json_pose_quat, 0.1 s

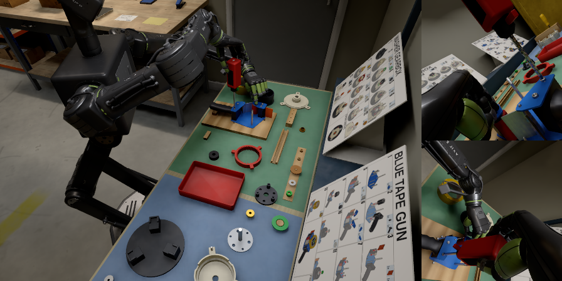R 470 101 267, 23 -18 -96, 64 77 0, 35, tips 19 21 124, 22 71 126, 4 71 125, -13 70 121, -27 86 110. L 570 117 80, 16 -63 -76, -18 73 -65, 0, tips 21 -44 80, 17 -47 124, 6 -43 75, -10 -40 66, -22 -39 60. Base. Camera 403 -824 799, -3 71 -70, 100 -3 -7
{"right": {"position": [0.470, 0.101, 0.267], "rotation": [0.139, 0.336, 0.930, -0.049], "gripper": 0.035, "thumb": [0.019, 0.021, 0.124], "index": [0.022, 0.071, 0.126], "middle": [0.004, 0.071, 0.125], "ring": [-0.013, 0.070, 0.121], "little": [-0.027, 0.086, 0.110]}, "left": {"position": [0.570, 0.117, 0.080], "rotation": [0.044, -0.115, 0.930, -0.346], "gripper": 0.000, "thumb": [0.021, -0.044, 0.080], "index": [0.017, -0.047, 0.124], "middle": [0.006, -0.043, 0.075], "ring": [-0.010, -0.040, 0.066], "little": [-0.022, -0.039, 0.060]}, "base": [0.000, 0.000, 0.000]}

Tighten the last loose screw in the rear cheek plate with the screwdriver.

{"right": {"position": [0.470, 0.101, 0.260], "rotation": [0.137, 0.336, 0.931, -0.052], "gripper": 0.021, "thumb": [0.021, 0.065, 0.105], "index": [0.020, 0.045, 0.117], "middle": [0.004, 0.057, 0.120], "ring": [-0.012, 0.067, 0.120], "little": [-0.028, 0.087, 0.110]}, "left": {"position": [0.569, 0.118, 0.072], "rotation": [0.042, -0.115, 0.932, -0.341], "index": [0.019, -0.036, 0.119], "ring": [-0.010, -0.040, 0.067]}}
